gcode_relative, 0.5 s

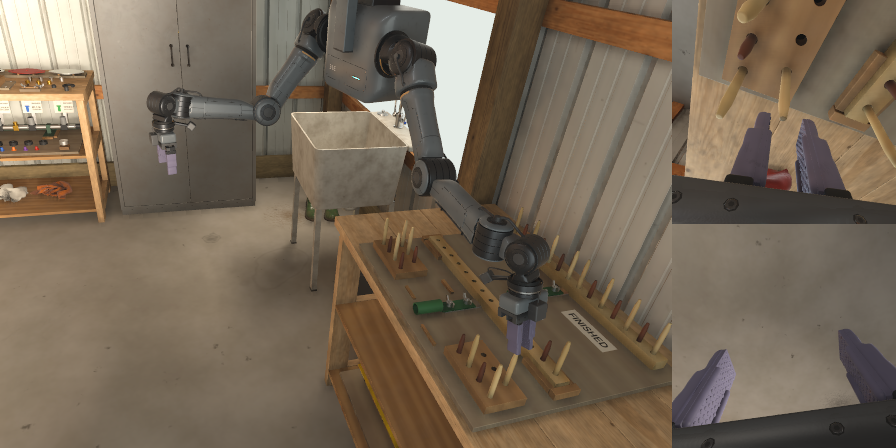R 595 -266 170, 0 0 -100, 0 100 0, 94. L 186 882 158, 1 26 -97, -100 6 0, 26. Base. Camera 984 1277 870, -50 -70 -50, -84 54 9

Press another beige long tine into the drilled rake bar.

T2 G91 G1 X1.9 Y-0.3 Z-11.1
